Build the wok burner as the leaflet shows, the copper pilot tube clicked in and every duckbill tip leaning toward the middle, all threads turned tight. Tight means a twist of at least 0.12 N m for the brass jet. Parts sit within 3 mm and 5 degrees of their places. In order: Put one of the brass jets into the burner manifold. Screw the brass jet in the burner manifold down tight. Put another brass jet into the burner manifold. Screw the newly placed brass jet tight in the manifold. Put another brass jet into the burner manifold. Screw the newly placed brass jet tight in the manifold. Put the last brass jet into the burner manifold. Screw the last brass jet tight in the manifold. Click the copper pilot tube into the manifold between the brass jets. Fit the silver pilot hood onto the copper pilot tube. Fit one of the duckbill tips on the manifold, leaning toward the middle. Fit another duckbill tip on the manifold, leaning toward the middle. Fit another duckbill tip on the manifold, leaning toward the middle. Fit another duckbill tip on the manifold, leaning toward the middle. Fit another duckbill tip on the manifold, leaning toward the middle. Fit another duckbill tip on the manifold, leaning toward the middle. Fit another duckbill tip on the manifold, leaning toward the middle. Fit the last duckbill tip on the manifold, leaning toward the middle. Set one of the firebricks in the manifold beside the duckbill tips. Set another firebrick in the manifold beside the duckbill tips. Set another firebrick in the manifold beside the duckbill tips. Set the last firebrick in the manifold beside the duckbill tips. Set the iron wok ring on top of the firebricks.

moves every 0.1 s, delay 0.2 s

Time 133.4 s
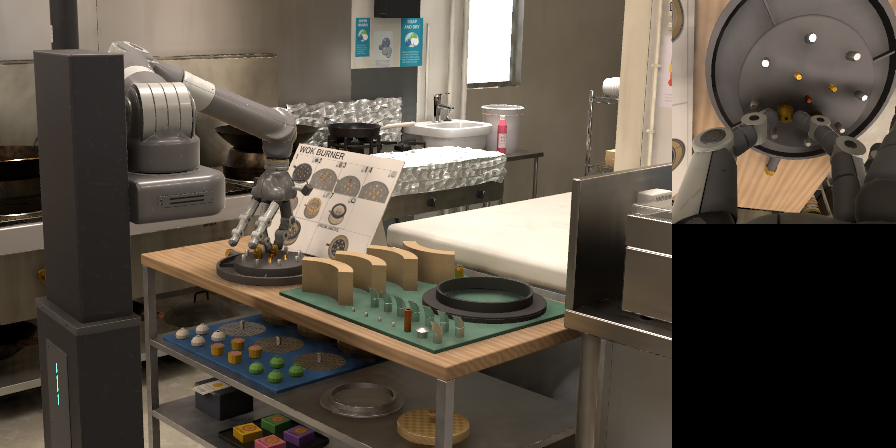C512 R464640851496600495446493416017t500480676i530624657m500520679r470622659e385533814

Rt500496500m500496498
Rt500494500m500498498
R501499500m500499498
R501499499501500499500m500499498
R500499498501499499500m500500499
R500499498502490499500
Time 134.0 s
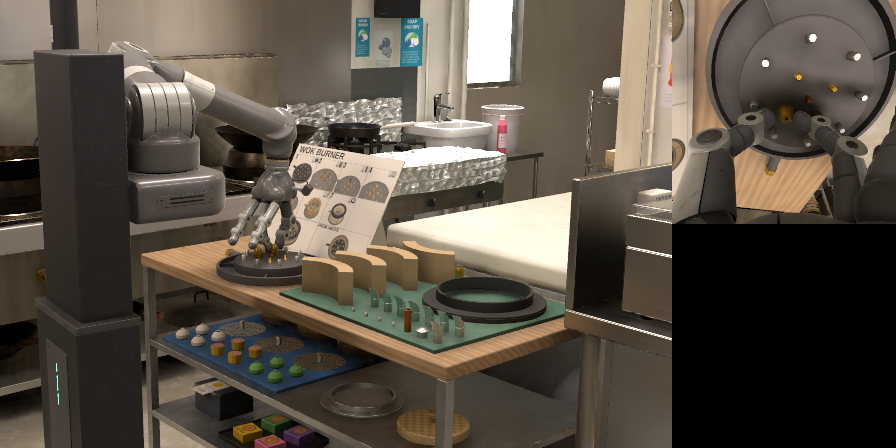C512 R464640851496600495446494416021t500476676i530624657m500520677r470625657e385533814

R500500499503479499500m500502501
R500500499503466499500m500503501
R500499499503456499500m500503501e505480497
R500499499502452499500m500502501
R500499500501451500500
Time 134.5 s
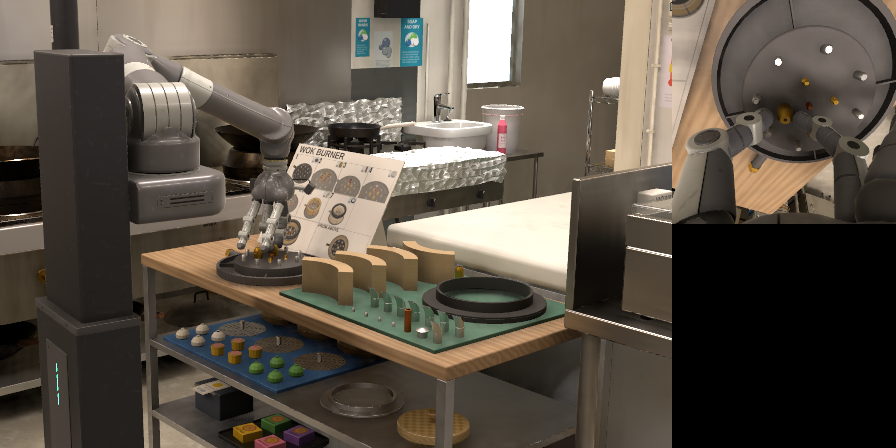C512 R464640850499600498474498403024t500475676i530624657m500522677r470625657e385528813

R500499500500450500500e514480498
R500500500500451500500
R499500500500451500500
R500499500500451500500
R501499500500451500500e517482497
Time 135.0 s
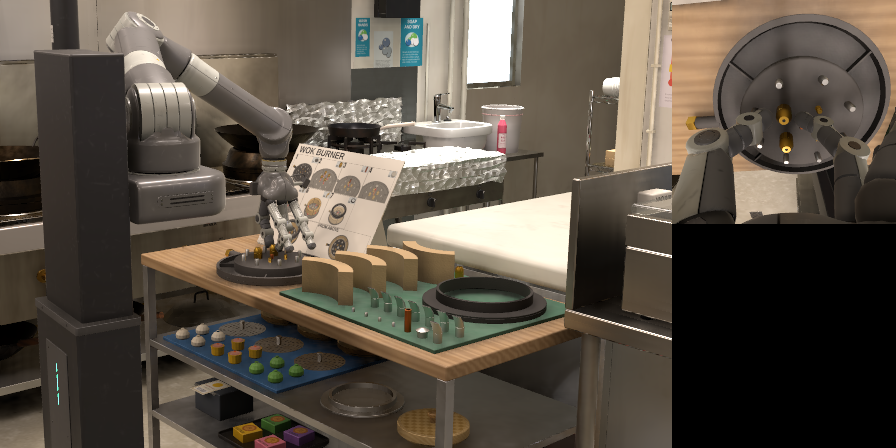C512 R464640850500600500563500422026t500474676i530624657m500524678r470625657e391517812

R501500500500451500500
R500500499500451500500
R500499499500452500500e520483495
R500499500500460500500
R500500500500471500500
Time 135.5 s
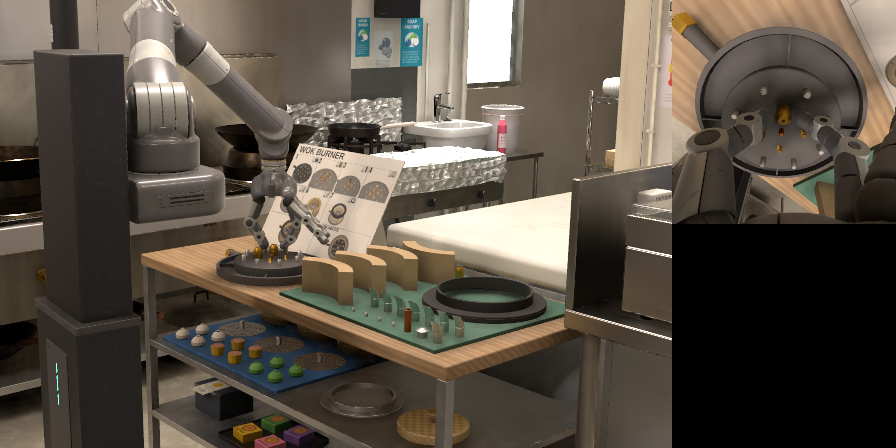C512 R464640850500600500600500506026t500474676i530624657m500524678r470625657e402506810

R500502500500485500500
R500505499t500503500m500497500
R500507500500500501500t500505500m500495500
R500506500m500495500
R500504500500500500500t500499500m500495500
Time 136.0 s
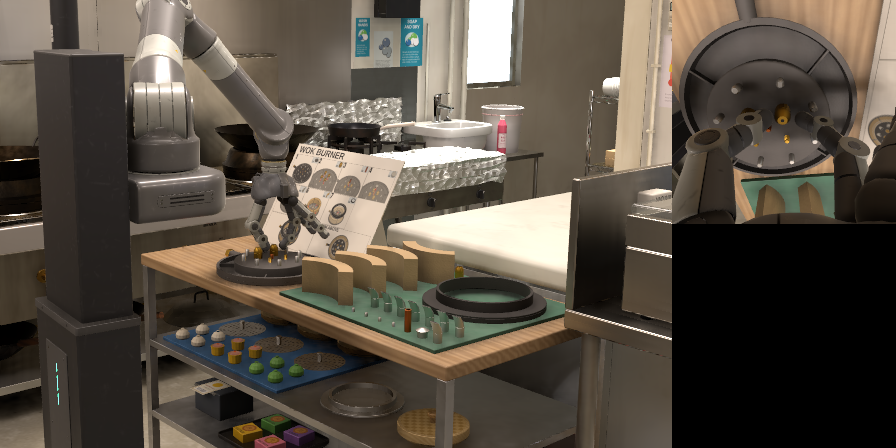C512 R464641850500600500587500550025t500475676i530624657m500523678r470625657e408502809

Rt500499500m500495500
Rt500504499m500495498
Rt500514495i500495504m500482492r500495505
Rt500523491i500493506m500470485r500493506
Rt500525489i500493506m500466482r500493506
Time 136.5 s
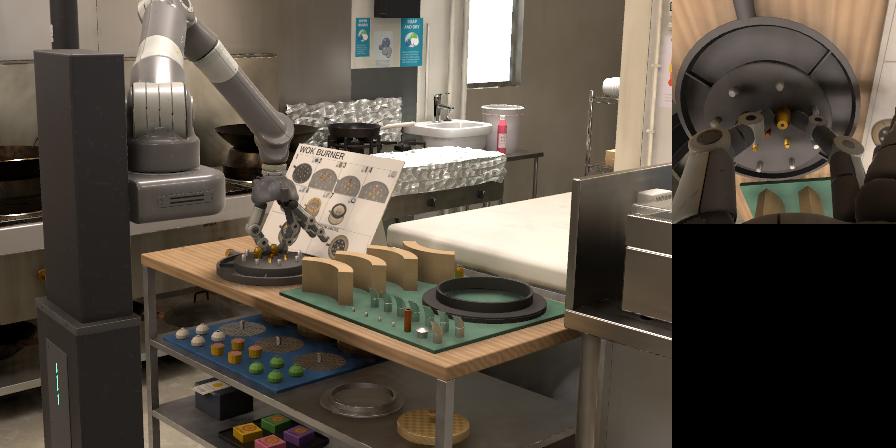C512 R464643850500600500586500550017t500477676i530624657m500517678r470625657e408503809

R501499500500501500500i500492506m500465481r500492506
R501499500500507500500i500492506r500492506e494503501
R501499500500514500500i500492506r500492506
R500499500500517500500i500492505r500492505
R500499500500517500500i500492505r500492505
